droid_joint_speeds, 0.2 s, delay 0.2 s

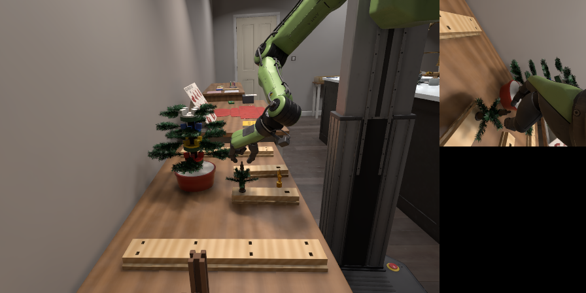R joints -33 41 100 -97 95, 121 -493 868, -47 -6 -88, 0 -100 7, 16, tips 15 25 124, 15 69 125, 6 44 75, -10 41 66. Torso joints 871. Base. Camera 860 -484 1170, -94 -10 -32, -9 99 -5

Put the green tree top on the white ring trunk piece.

[0.05, -0.06, -0.12, 0.10, -0.03, 0.83, 0.000, 0.000, 0.000, 0.000, 0.000, 0.000, 0.000, 0.000, 0.000, 0.000, 0.000, 0.000, 0.000, 0.000, 0.000, 0.00]
